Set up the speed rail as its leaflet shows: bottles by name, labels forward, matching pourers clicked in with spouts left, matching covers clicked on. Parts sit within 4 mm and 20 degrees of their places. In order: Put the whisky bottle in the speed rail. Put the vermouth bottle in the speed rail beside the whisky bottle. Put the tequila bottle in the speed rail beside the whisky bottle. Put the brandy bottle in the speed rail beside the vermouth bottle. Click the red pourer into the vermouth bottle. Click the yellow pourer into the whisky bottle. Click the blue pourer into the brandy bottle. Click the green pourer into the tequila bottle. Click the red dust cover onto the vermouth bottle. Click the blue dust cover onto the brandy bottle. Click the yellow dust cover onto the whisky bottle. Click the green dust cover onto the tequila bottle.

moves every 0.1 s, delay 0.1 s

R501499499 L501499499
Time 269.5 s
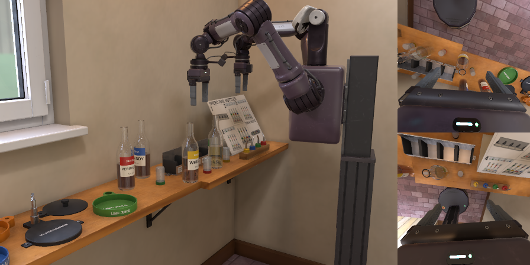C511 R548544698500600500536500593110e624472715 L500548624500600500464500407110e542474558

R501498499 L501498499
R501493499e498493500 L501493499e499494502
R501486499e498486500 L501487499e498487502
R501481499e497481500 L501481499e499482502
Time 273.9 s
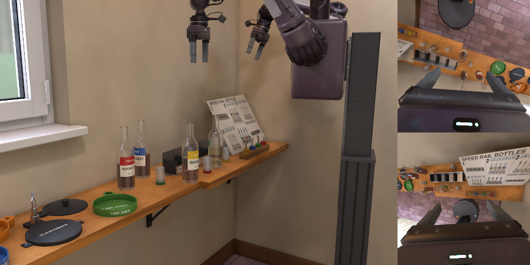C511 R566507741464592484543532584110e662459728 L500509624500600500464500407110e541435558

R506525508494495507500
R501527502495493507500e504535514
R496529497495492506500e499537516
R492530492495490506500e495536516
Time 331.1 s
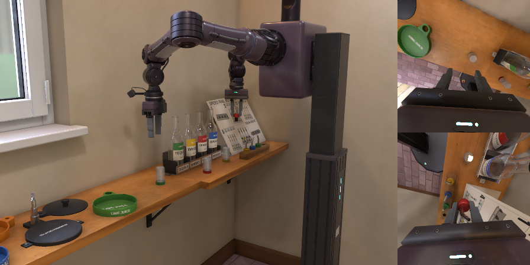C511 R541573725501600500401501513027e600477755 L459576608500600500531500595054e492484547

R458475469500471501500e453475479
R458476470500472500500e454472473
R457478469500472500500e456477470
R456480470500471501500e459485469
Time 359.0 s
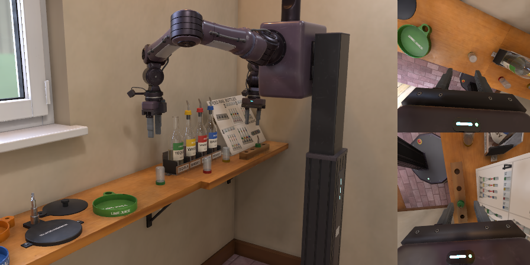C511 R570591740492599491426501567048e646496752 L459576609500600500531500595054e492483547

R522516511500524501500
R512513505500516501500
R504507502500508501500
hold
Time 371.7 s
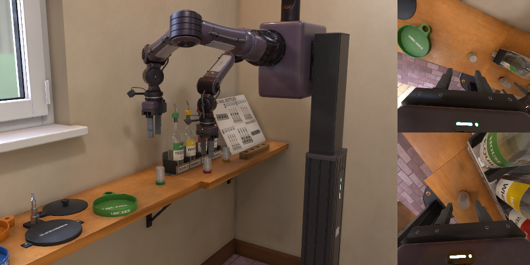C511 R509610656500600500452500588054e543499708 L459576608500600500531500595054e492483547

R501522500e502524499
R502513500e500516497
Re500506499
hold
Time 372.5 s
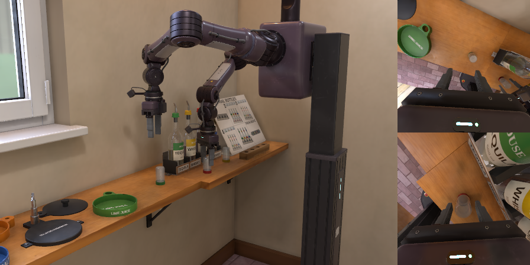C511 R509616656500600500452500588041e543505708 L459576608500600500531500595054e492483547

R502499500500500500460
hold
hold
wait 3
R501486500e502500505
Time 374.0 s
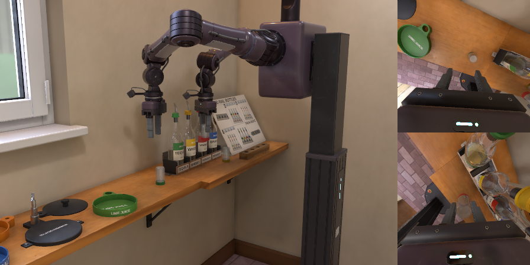C511 R506576666499600500452500588036e551476720 L459576608500600500531500595054e492483547

R495442522e519455500
R495443525e521458499
R495445528e523461498
R496454532e522469499
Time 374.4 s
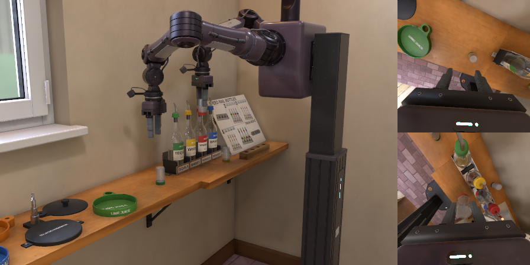C511 R503550676500600500452500588036e561457721 L459576608500600500531500595054e492483547

R497464536e521474499
R499477539e517483502
R501489537e512493506
R501500526
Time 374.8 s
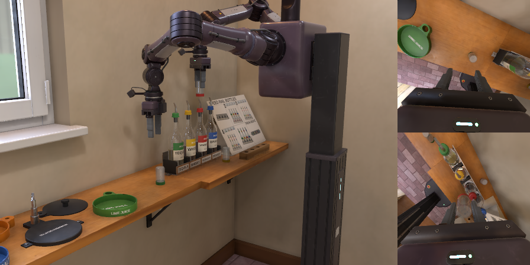C511 R501537692500600500452500588036e570449723 L459576608500600500531500595054e492483547

R501506513
R501505504
R502502500
hold
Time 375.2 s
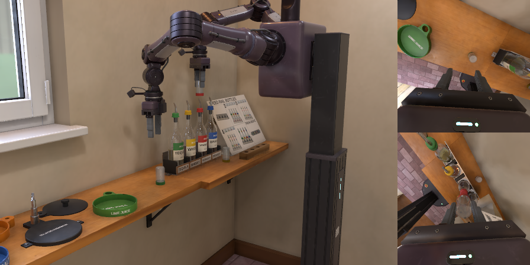C511 R501538698500600500452500588036e570450724 L459576608500600500531500595054e492483547

hold
R502499501
hold
hold
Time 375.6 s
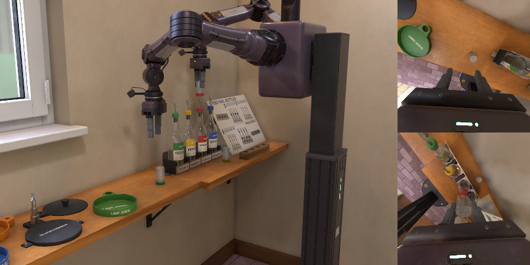C511 R501538697500600500452500588036e570450724 L459576608500600500531500595054e492483547

hold
hold
R503505501
R503511502
R502516502
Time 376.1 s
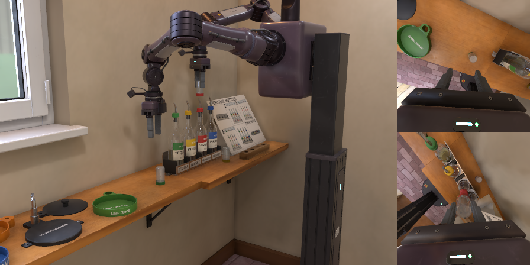C511 R501540698500600500452500588036e570451725 L459576608500600500531500595054e492483547

R501518501
R501520500
R502520500
R502518500
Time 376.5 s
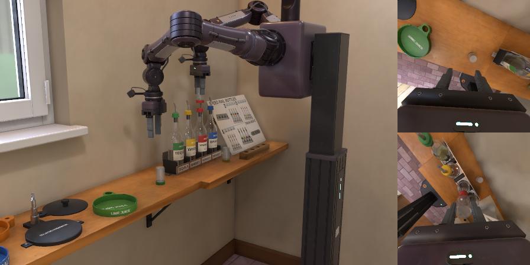C511 R501549698500600500452500588036e567456727 L459576608500600500531500595054e492483547

R502515500
R502513500
R502512500e495505498
R502512501
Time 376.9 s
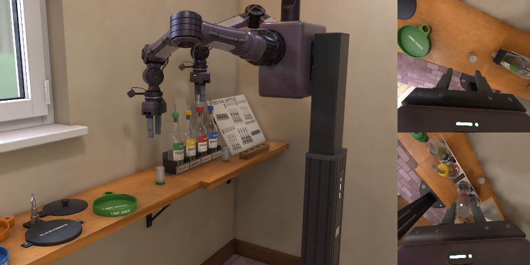C511 R501556698500600500452500588036e566458728 L459576608500600500531500595054e492483547

R502513500
R502513501
R502512501
R502503501
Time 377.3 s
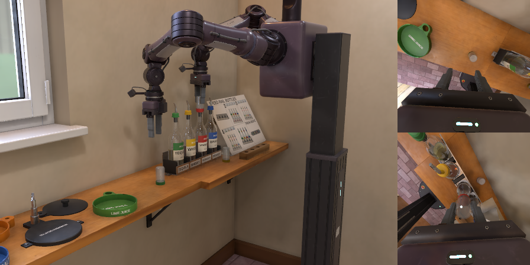C511 R501557698499600500452500588036e565459728 L459576608500600500531500595054e492483547

R502496501
R502494501
R503494500
hold
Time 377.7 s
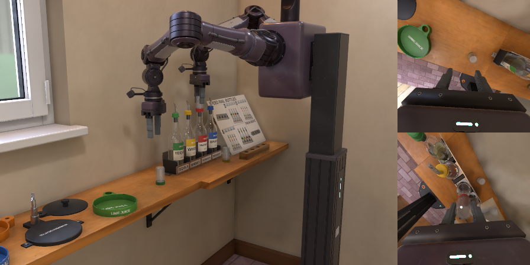C511 R501556698500600499452501588036e566459728 L458576609500600500531500595054e492484547

hold
hold
hold
R501499501500500500510
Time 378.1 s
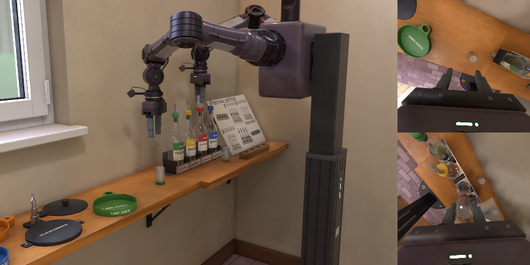C511 R501556698499600500452500588036e566459728 L459576608500600500531500595054e492484546

R501500501500500500518
hold
R502498500
hold
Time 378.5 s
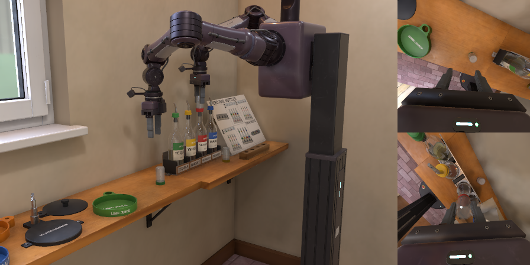C511 R501556698499600499452500588047e566459728 L459576608500600500531500595054e492483546

hold
hold
R502499500
R502488500500502500500
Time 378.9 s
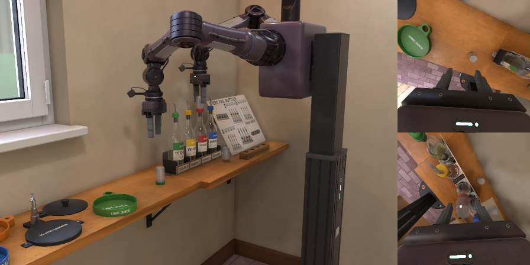C511 R501556698500600500452500588054e566459728 L459576608500600500531500595054e492483547

R502476501500505500500
R500465503499510500500e506486494
R496460506498514499500
R491466510498514499500
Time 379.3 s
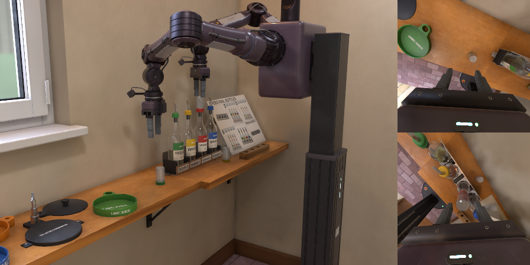C511 R500544699500600499462501592054e569453726 L459576608500600500531500595054e492483547

R488479514499512499500
R488496515499511500500
R489512514499510500500
R492530514499513500500
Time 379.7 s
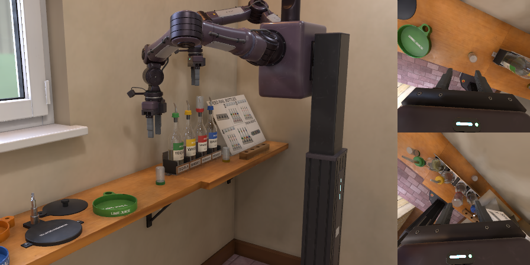C511 R494538704500600496480504598054e567455725 L459576608500600500531500595054e492483547

R494543513498517500500
R495551511497520500500e487532511
R496554510498521501500e488534510
R496555509498520501500e490537510
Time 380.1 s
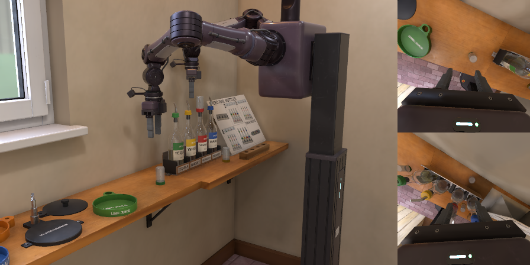C511 R491558710500600493507507600054e562468730 L459576609500600500531500595054e492483547

R496556508498520501500e490539508
R496556509498521501500e492538506
R496555509498521502500
R496553509498517502500
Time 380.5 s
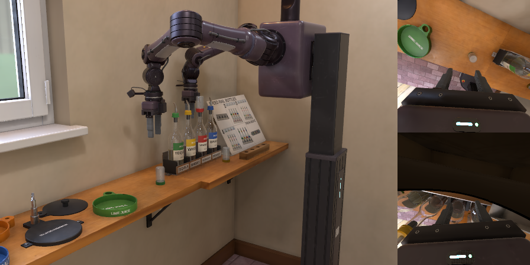C511 R488583714497600491537510592054e559485734 L459576608500600500531500595054e492484546

R497549508499512501500e493543498
R498539505500507501500
R500527503
R501513501500500501500
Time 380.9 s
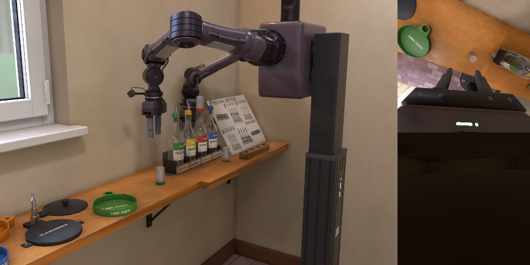C511 R486603717494599490552512585054e557499733 L459576609500600500531500595054e492484546

R502503500
hold
hold
hold
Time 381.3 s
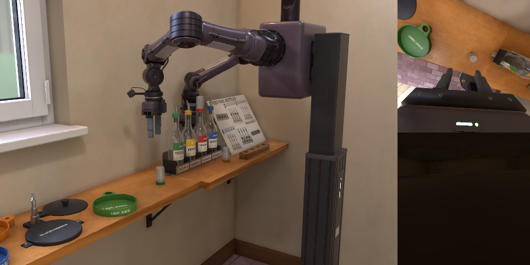C511 R487605717494599490551512585054e557500733 L459576608500600500531500595054e492483546

hold
hold
R501499499
hold
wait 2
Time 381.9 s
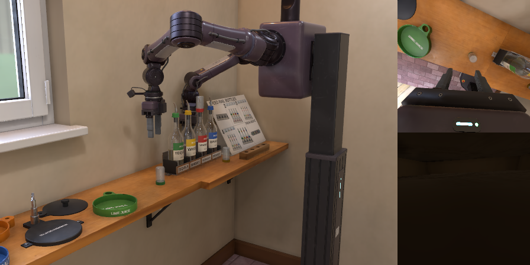C511 R486605716494599490551512585054e557500733 L459576608500600500531500595054e492483546

R501498501504502506500
R500497502507503511500
R501498503506503511500
R502503502504502507500
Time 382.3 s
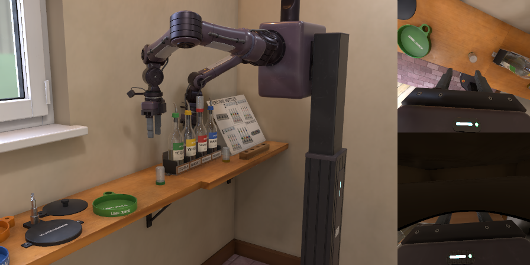C511 R486604717482598498553512584054e562499738 L459576608500600500531500595054e492483546

R500510500502501503500
R498515500
R497516500
R498514500
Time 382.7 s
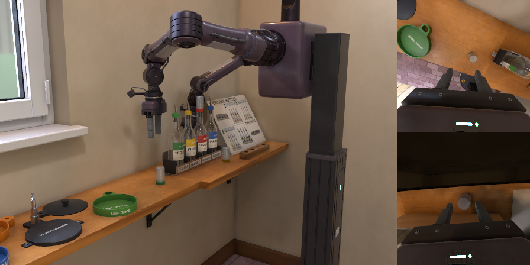C511 R485610717479598500553512584054e561503736 L459576608500600500531500595054e492483546

R500508500
hold
hold
R501499500500500501460
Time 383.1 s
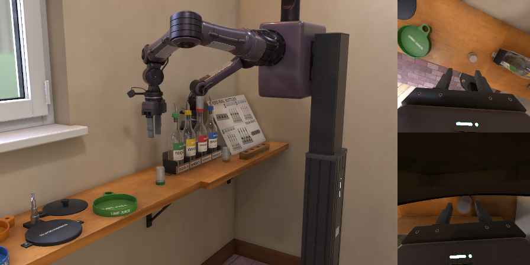C511 R484612717479598499553512584054e560504736 L459576608500600500531500595054e492483546

R501499500500500501460
R502499500500500500460
R502499500500500500460
R501499500500500500464
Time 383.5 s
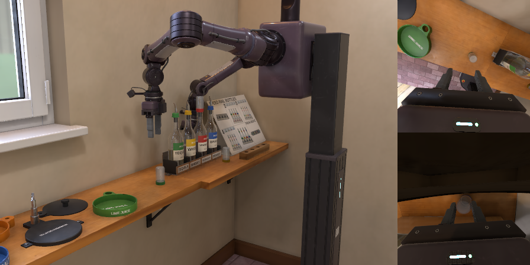C511 R484612717479598500553512584036e560504736 L459576608500600500531500595054e492483546

hold
hold
hold
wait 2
R505487500
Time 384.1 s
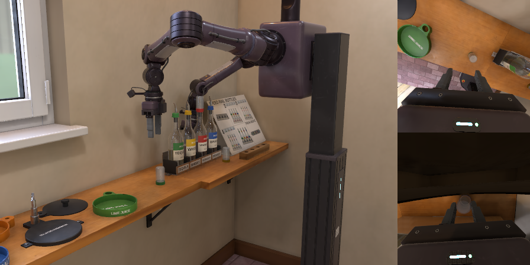C511 R484612717479598500553512584035e560504736 L459576608500600500531500595054e492483547

R508472500500499500500
R510457501500498500500
R512447501500496500500e514468513
R513440502500496500500e515465511
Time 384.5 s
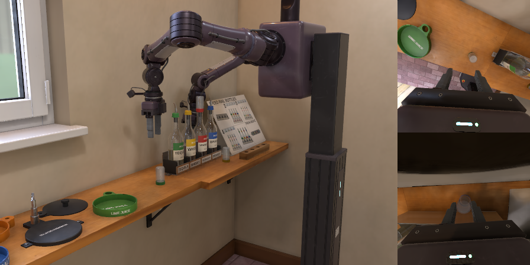C511 R487598717478598499551512585035e566494742 L459576608500600500531500595054e492483546

R512439502500496500500e516468509
R511439503499496499500e516469506
R510438504499496499500e515468503
R509438504500496499500e514470501
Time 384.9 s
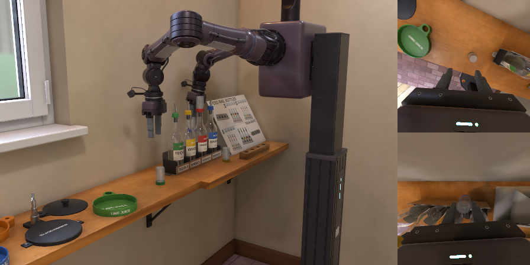C511 R492572718478598498546512588035e574479745 L459576608500600500531500595054e492483546

R510438505500496500500e514472499
R513439504500495500500e515473498
R517443502500495499500e517470496
R523454500500497499500e520471496
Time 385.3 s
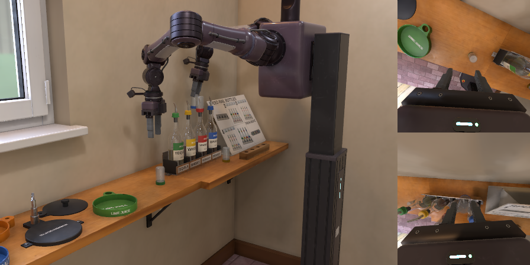C511 R496545720478598497539512591035e583466745 L459576608500600500531500595054e492483546

R528468497500497500500e523480500
R533481495500497500500e527485502
R534491494e526490503
R525501495499498500500e516498504
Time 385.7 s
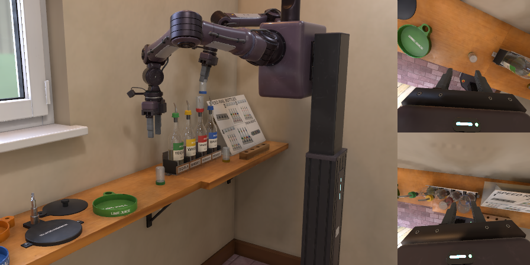C511 R509533718479598496535511593035e595459746 L459576608500600500531500595054e492484547

R513506497
R505505499
hold
R501500500
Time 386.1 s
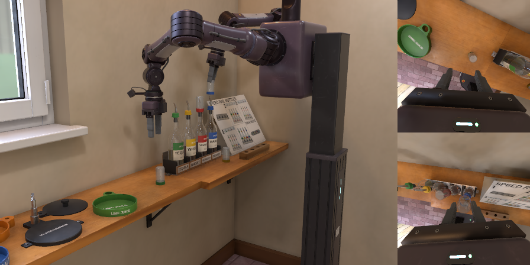C511 R513534717479598495534512593035e598460748 L459576609500600500531500595054e492483547

hold
hold
hold
R502504500
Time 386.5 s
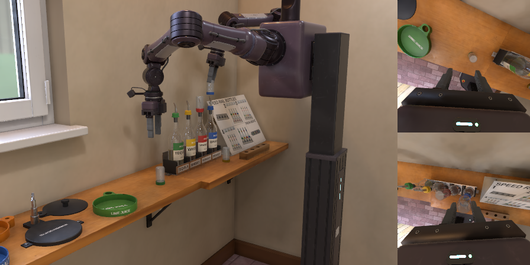C511 R513534717479598495534512593035e598460748 L459576608500600500531500595054e492483547

R502510501501500499500
R502516501
R502519500
R502521500
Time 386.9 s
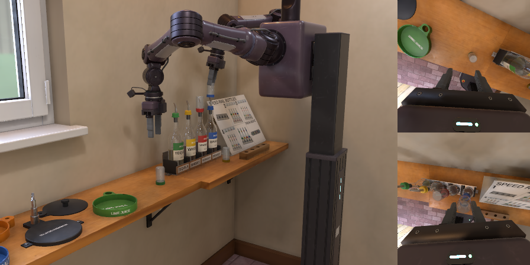C511 R514540717480598496534511593035e596462749 L459576608500600500531500595054e492483547

R502520500
R502518500
R502515500
R502513500
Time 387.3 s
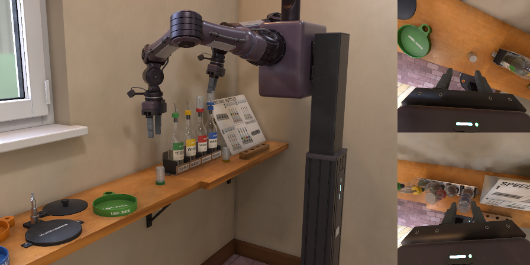C511 R514549717480598496534511593035e595466750 L459576608500600500531500595054e492483547

R501512500e496503500
R502512500e496503500
R502514500e497506502
R502515501e497507502
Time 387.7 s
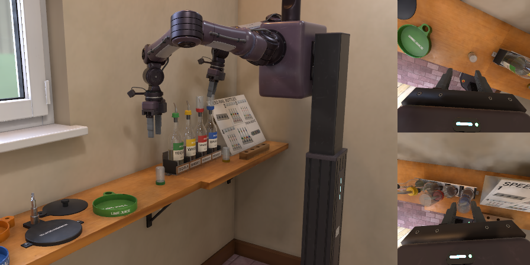C511 R514551717479598497534510593035e594466750 L459576608500600500531500595054e492483547

R502512501
R502502501
R503495500
R502493500
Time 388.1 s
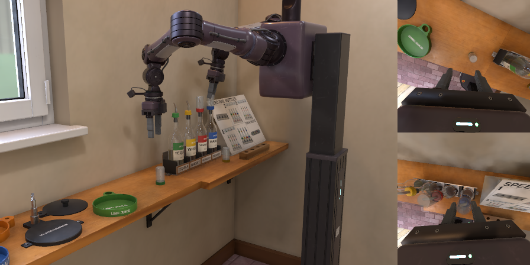C511 R514553718480598497534510594035e594467750 L459576608500600500531500595054e492483547

hold
R502494498499500501500
hold
hold
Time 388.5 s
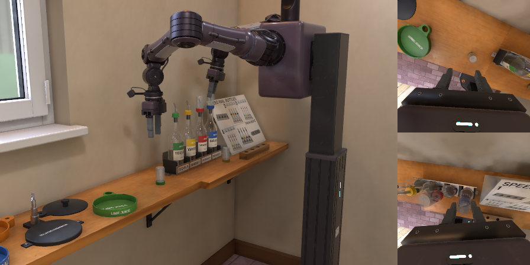C511 R514552718480598497534510593035e594466750 L459576608500600500531500595054e492484546

hold
R501499500499500500510
R502501501500500500519
hold
